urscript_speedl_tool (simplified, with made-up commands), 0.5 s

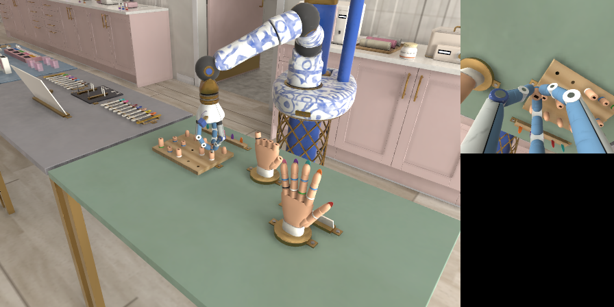R -51 525 994, 5 100 -4, -74 6 67, 11, tips 0 -14 146, 11 6 146, -13 7 146. Base. Camera 622, 1 49 87, 100 -2 0

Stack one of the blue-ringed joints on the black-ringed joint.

speedl(in_tool([-0.114, -0.134, -0.127, 0.21, 0.00, -0.01]), a=5)
rq_move(255)
set_thumb([0.000, 0.000, 0.000])
set_index([0.002, 0.001, 0.002])
set_middle([0.000, -0.002, -0.002])
set_base([0.000, 0.000, 0.000])
